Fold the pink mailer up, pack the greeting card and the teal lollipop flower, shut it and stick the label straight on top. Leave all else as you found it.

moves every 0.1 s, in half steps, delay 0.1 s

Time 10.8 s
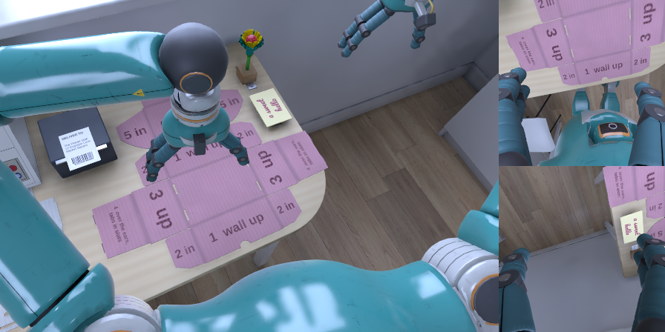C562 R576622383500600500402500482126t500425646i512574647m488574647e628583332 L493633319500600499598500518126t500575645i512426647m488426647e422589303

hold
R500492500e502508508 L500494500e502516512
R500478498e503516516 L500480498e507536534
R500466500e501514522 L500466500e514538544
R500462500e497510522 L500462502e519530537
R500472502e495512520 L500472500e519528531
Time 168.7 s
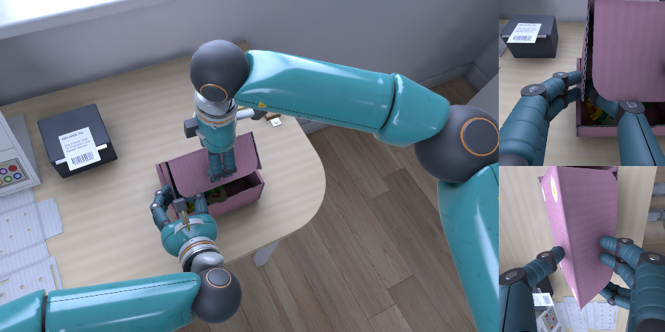C562 R498644330497600505539506408043t500471646i512530647m488531647e571589307 L481660316464546581592502540000t500507645i512494647m488494646e433614246

R500514504t500506499i500494499m500494499
hold
Lt500484491i500514493m500513493
Lt500494497i500505498m500504498
L502496498t500501500i500499500m500499500
L502494496t500502500i500498500m500498500
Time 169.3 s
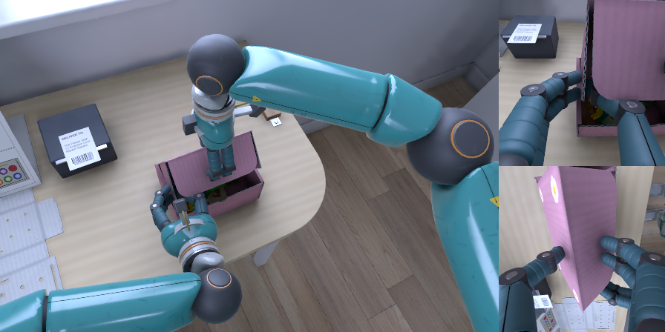C562 R498645330498600503540503408043t500471645i512530647m488531646e570590307 L481660316464546581592502540000t500508646i512494647m488493646e434614246

Lt500503500i500497500m500497500
L502494498t500504500i500496500m500496500
L502494498t500508499i500492499m500493500
Rt500505499 L506490490t500509499
L509484480498500498500t500509500i500495500
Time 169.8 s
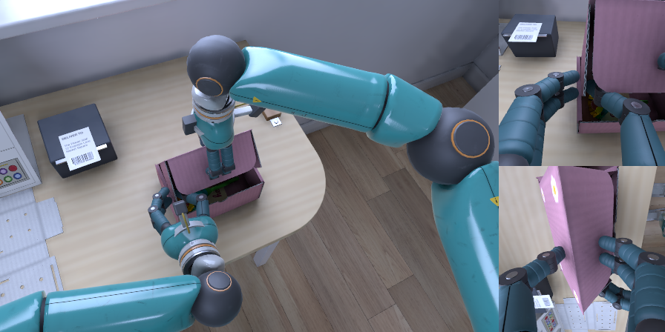C562 R497645331498600504539505408040t500472645i512528646m488529646e571590307 L482659315464547581592501540009t500513645i512488646m488488646e433614246

L515476467484500491500m500497500
R500510500500498498500 L512472456467502485500
R500512500506494502500 L476476453464514495500
R498514500514488505500t500504499i500497499m500496499 L434488454468530507500t500499500
R502516494522490509500t500503500i500496500 L419496467475538519500t500497500
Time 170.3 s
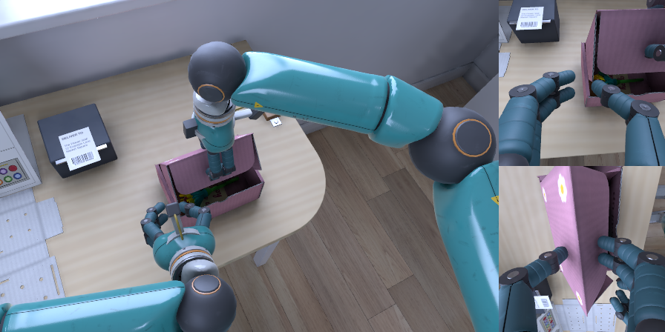C562 R498647331496600507542508410035t500475644i512527646m488527646e571590307 L480654304472564571595505532019t500521645i512484647m488484646e429607241

R507520486527496513500m500497500 L425500481479540527500
R511522484529500515500t500501500i500498500m500499500 L434504498479544535500
R509524482531500515500t500500501i500499500m500500501e538484501 L438508510484546543500t500499500e478478449
R509528484533500515500t500499501e532484499 L441510516486546547500
R507528484531500517500m500501501 L447508518488544544500
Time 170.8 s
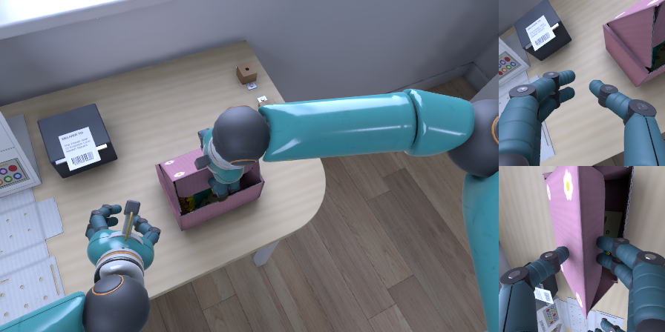C562 R499652328484593533542537417032t500476645i512525646m488526646e582587308 L461655302479570568593537490017t500518645i512484647m488484646e415600219

R506526488527500515500i500501500 L468504511491528526500
R504520492520500511500 L488502504496510510500
R502512494510500506500
hold
Rt500500499
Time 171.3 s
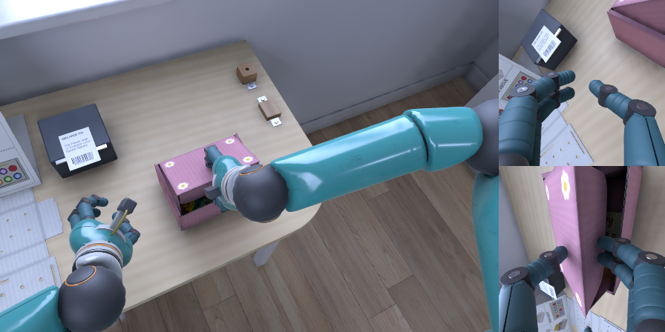C562 R500656325475583550537556426035t500474646i512526646m488527647e586587309 L455655304479571568582550473016t500517645i512484647m488484646e414599215

hold
hold
Rt500501500
L502500500
hold
Rt500501500
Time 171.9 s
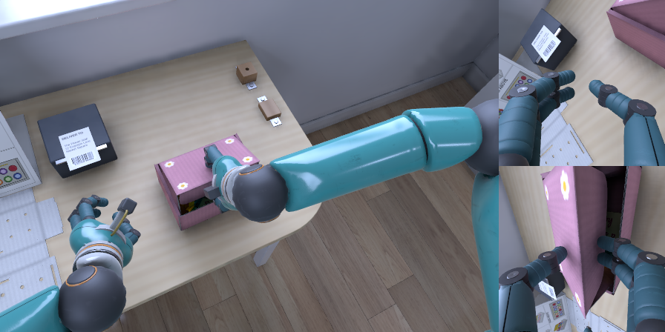C562 R500657325475583549537555426036t500473645i512526646m488527647e586587309 L455656304479571568582550473016t500517645i512484647m488484646e414599215

hold
hold
R502502498492498496500 L483510523499518524500t500507500i500493500m500493500
R504506496484496491500t500501500 L468520543500536548500
R506508496473496485500t500499500i500502500m500502500 L462524549500538554500
R504506494465498481500t500498500i500503500m500503500 L464524549500534550500
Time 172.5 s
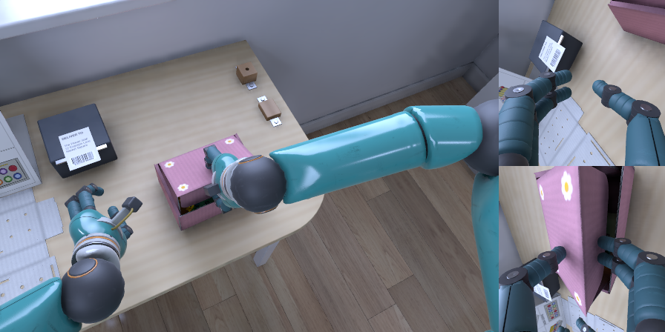C562 R501657324478588542541547422038t500472646i512527647m488527647e586587309 L451658310476566571563566460027t500523645i512479647m488479646e414600217

R504506494461500479500 L468526549500530544500e507508520
R502506496459500480500 L470528549499526538500e507508520
R502506498459500480500 L472526549499522532500e507512520
R500506500459500480500 L476526545499518524500e509514522
R500508500463500479500 L485516529501510514500
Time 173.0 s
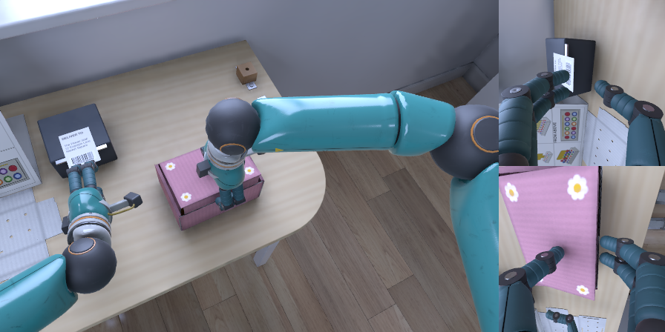C562 R502659322496600507547508412043t500470646i512530647m488530647e579591309 L442665323472557577524582448030t500524645i512477647m488477646e416603223

R500510500467500481500
R500512500477500487500t500501499
R500512500488500494500
R500510500 L500500500500500500500
R500510500
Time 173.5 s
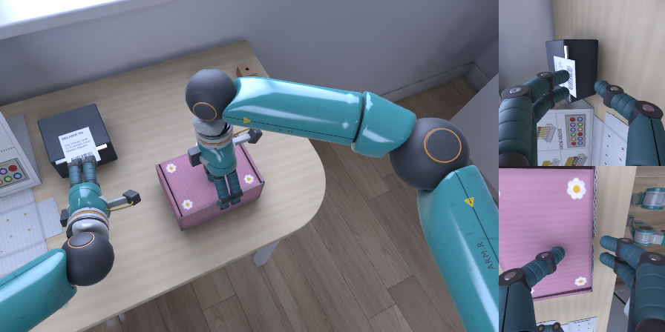C562 R502661322508599485546483413042t500470645i512530647m488530647e569598309 L441666326472556578519583447030t500524645i512477647m488477646e417604224

R500510500500500498500
Rt500499501
hold
hold
R502478504500494500500t500506501i500492500m500491499 L492502512t500496500i500505500m500504500
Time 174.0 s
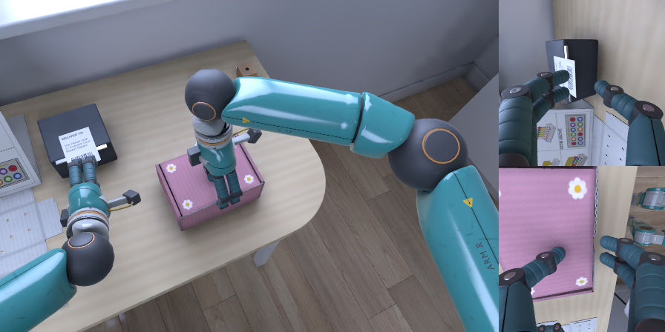C562 R502661322508599485546483413041t500471644i512530647m488530647e569598308 L441667326472556578519583447030t500524645i512477647m488477646e417604224

R503448514500486502500t500510501i500488500m500487500 L487504523
R503434528502474504500t500511501i500488500m500487500 L487504527t500496500i500505500m500504500
R505442540506462506500t500501500i500499500m500498500 L487504527t500496500i500506500m500504500
R506452554508448510500t500505499i500496499m500496499 L485504527t500496500i500505500m500504500
R506458564508438512500t500501500i500499500m500499500 L487504525t500496500i500506500m500504500
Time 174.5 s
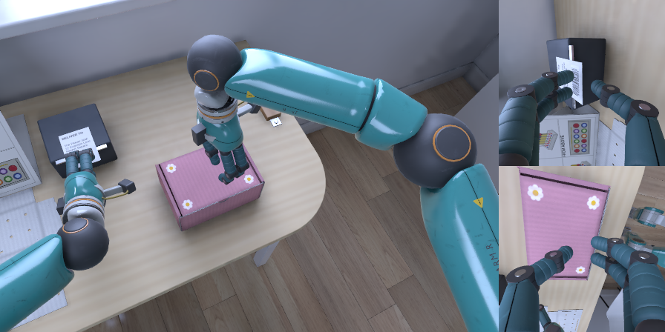C562 R503648329507599490566488426023t500479646i512520647m488519647e568594307 L438668332472556578519583447020t500519645i512483647m488482646e418605227

R506466562508432512500t500506499i500496499m500495499 L493502516t500496500i500506499m500504500
R506470554510430510500t500506498i500495499m500494499 Lt500496500i500506499m500504500
R504474542508428508500t500501500i500499500m500499500 Lt500496500i500505500m500504500
R499478532506428506500t500502500i500498500m500498500 Lt500496500i500504500m500504500
R495484520504428504500t500498502i500499501m500501501 Lt500496500i500504500m500504500
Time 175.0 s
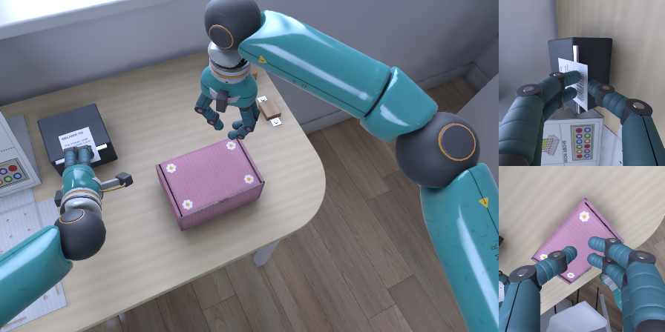C562 R504639344501600500598499481013t500485644i512516646m488514646e568592306 L436668334472556578519583447007t500513645i512491646m488487646e419606228

R494488510504428502500t500501500i500499500m500499500 Lt500496500i500504500m500504500
R494488506504428502500t500499500m500501500 Lt500496500i500501500m500504500
R494488506504432500500 Lt500501500m500504500
R494494502502458500500 Li500500499m500505500
R496498500502484500500 Lt500498499i500503499m500501500
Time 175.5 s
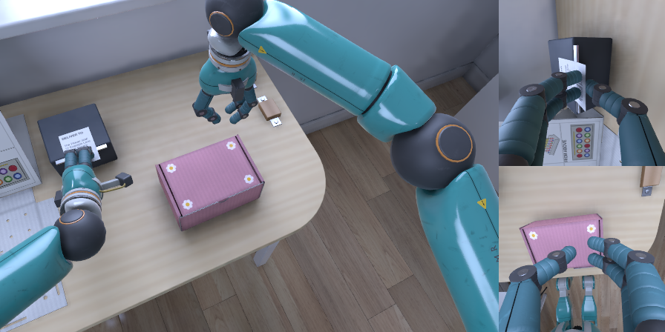C562 R503636347499600503590500543014t500484645i512515646m488515646e566592306 L436668334472556578519583447002t500511646i512492647m488492647e419606228

R500500500 Lt500493498i500505499m500501499
Lt500490497i500506498m500502498
Lt500492497
Li500507497m500504498
L500500498t500495498
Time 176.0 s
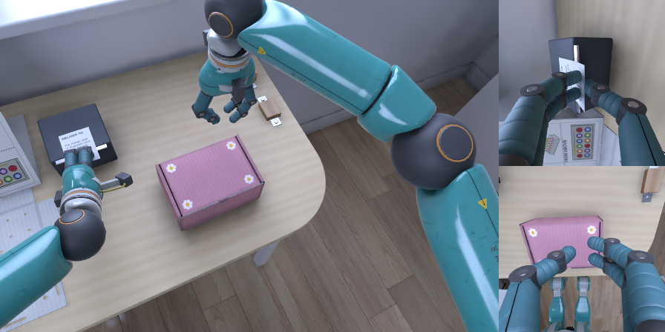C562 R502636346498600504589500545014t500484645i512515646m488515646e566592306 L436668334472556578519583448000t500509645i512492647m488492646e419606228

L508484490
L517466477
L535452471i500507497
L547444472i500504498m500503499e504464494
L565444472t500498499i500503499m500502500e510458502
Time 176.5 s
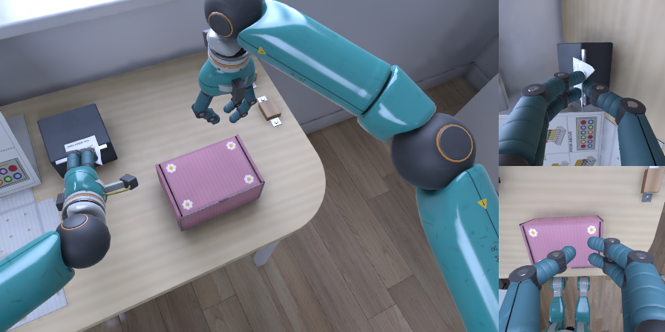C562 R502636346498600504589500545014t500484645i512515646m488515646e566592306 L442660330472556578519583448000t500507645i512495646m488494646e418602226

L581446471498500498500
L597458468498500494500
L607464468498498492500
L613474468498498492500
L615482472498500492500
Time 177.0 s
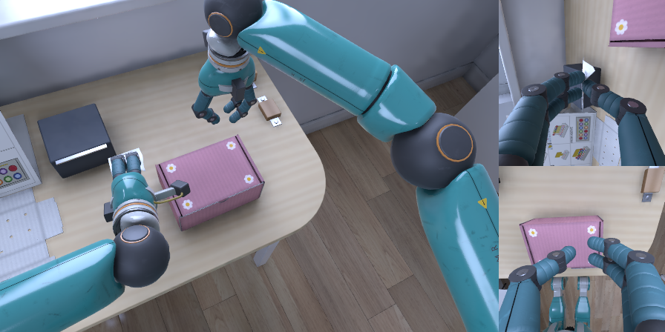C562 R502636346499600504589500545014t500484645i512515646m488515646e566592306 L466647321474558577523581447000t500508645i512495646m488494646e424594231

L613494484496500492500e562484562
L612502498498498494500
L609514516498498496500
L599522528498500496500
L561516522
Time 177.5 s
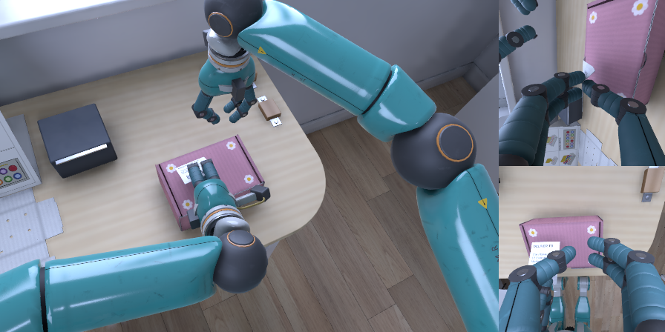C562 R502636346499600504589500545014t500484645i512515646m488515646e566592306 L497648321477561576528579445000t500508645i512495646m488494646e441592248

hold
hold
hold
hold
hold
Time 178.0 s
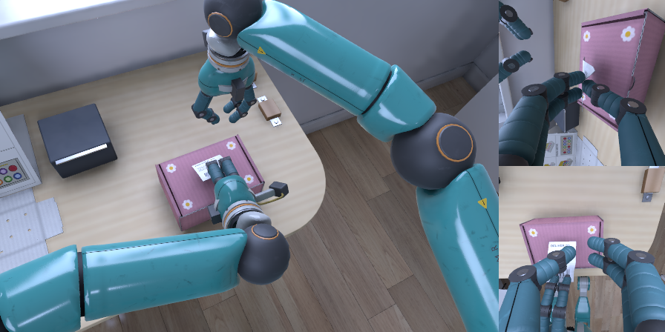C562 R502636346498600504589500545014t500484645i512515646m488515646e566592306 L502649323477561576528579445000t500508645i512495646m488494646e448593253

L498518504t500499500i500501500m500501500
L496536506t500499500i500501500m500501500
L496542506t500502500i500498500m500498500
L496538506t500503500i500497500m500497500
L496532508t500504500i500496500m500496500
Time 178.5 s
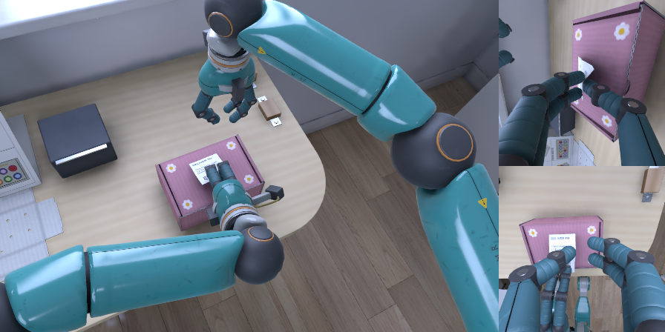C562 R502636347498600504589500545014t500484645i512515646m488515646e566592306 L501656324477561576528579445000t500509645i512495646m488493646e448597254

L496528506t500503500
L498516504t500502500
hold
L500500500m500499500
hold
